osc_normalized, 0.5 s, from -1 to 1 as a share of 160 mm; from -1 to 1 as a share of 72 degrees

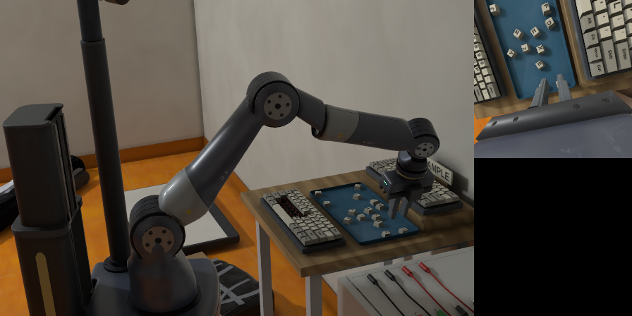R 600 172 55, -13 33 -94, 94 33 -1, 20. Camera 300 -1347 816, -4 93 -37, 100 2 -6

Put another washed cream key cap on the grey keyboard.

[0.048, -0.025, -0.023, -0.001, 0.000, 0.051, 0.64]
